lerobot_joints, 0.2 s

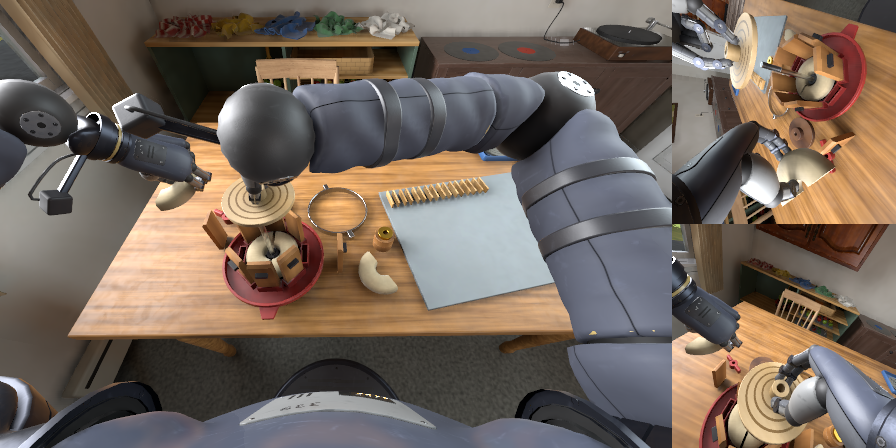R joints 98 5 -78 117 57 -96 112, 406 135 286, 6 31 -95, 100 3 7, 19, tips 15 28 124, 24 63 125, 6 62 125, -10 43 56, -22 41 51. L joints 64 78 -51 119 92 -68 -57, 487 320 221, 48 26 -84, -11 96 24, 35, tips 14 -19 124, 24 -70 126, 6 -68 125, -10 -43 56, -22 -41 51. Torso joints 618. Base. Camera 124 2 570, 60 1 -80, 2 -100 0
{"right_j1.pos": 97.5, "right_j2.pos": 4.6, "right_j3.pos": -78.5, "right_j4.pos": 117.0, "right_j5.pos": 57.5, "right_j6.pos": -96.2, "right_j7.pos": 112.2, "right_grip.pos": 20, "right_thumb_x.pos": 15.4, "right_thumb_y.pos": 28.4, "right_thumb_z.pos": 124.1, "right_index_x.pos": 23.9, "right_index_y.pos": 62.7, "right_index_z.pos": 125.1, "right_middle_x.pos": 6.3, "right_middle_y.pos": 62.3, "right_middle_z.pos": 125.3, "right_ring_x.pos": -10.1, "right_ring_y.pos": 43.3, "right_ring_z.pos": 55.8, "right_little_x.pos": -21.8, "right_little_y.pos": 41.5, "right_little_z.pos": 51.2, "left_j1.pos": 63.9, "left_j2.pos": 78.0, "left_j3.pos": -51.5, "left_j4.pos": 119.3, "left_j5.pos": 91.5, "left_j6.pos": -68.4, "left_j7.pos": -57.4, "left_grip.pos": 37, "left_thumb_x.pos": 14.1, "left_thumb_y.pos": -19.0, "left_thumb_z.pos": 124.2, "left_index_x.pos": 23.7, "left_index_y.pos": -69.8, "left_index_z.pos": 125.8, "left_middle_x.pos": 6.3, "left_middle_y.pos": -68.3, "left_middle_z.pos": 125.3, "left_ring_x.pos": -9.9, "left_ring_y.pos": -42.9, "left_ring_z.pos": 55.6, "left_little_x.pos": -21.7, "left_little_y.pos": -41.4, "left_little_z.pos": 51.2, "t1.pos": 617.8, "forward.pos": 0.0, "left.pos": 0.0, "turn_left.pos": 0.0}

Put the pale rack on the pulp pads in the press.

{"right_j1.pos": 96.7, "right_j2.pos": 0.7, "right_j3.pos": -80.6, "right_j4.pos": 114.2, "right_j5.pos": 55.3, "right_j6.pos": -97.8, "right_j7.pos": 115.9, "right_grip.pos": 5, "right_thumb_x.pos": 17.3, "right_thumb_y.pos": 53.2, "right_thumb_z.pos": 115.1, "right_index_x.pos": 21.9, "right_index_y.pos": 51.0, "right_index_z.pos": 121.3, "right_middle_x.pos": 5.4, "right_middle_y.pos": 49.6, "right_middle_z.pos": 119.5, "right_ring_x.pos": -10.2, "right_ring_y.pos": 43.6, "right_ring_z.pos": 55.6, "right_little_x.pos": -21.3, "right_little_y.pos": 40.9, "right_little_z.pos": 52.1, "left_j1.pos": 64.0, "left_j2.pos": 77.8, "left_j3.pos": -51.5, "left_j4.pos": 119.3, "left_j5.pos": 91.4, "left_j6.pos": -68.6, "left_j7.pos": -57.2, "left_grip.pos": 21, "left_thumb_x.pos": 14.9, "left_thumb_y.pos": -32.3, "left_thumb_z.pos": 122.0, "left_index_x.pos": 22.8, "left_index_y.pos": -63.1, "left_index_z.pos": 124.4, "left_middle_x.pos": 6.0, "left_middle_y.pos": -62.6, "left_middle_z.pos": 123.0, "left_ring_x.pos": -10.0, "left_ring_y.pos": -42.7, "left_ring_z.pos": 55.5, "left_little_x.pos": -21.2, "left_little_y.pos": -41.0, "left_little_z.pos": 51.6, "t1.pos": 617.8, "forward.pos": 0.0, "left.pos": 0.0, "turn_left.pos": 0.0}
